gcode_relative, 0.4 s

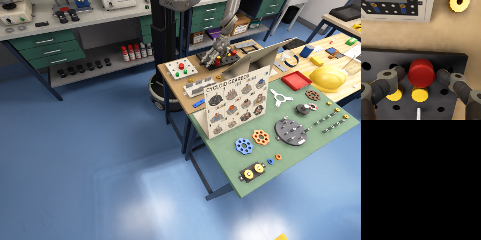R 518 -112 878, 0 0 -100, -45 -89 0, 50, tips 0 -38 176, 30 120 161, 0 36 178, -30 121 160. Base. Camera 852 -1098 1588, -29 45 -84, 81 59 4

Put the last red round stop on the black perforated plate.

G91 G1 X0.1 Y0.1 Z10.4 A0.0 B0.0 C0.0 S51.4
M100 (thumb) 0.0 -1.1 0.0
M100 (ring) 0.0 2.3 -1.2
